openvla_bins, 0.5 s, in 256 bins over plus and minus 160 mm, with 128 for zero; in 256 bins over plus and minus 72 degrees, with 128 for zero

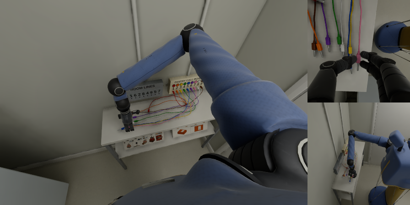R -170 171 814, 1 66 75, 23 73 -65, 7, tips 0 -16 176, 15 13 178, -15 14 177. Base. Head -22 48. Camera 793, 0 -67 -75

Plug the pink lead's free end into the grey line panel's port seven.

140 31 152 129 149 152 0 128 128 128 128 128 128 128 128 128 128 128 128 128 128
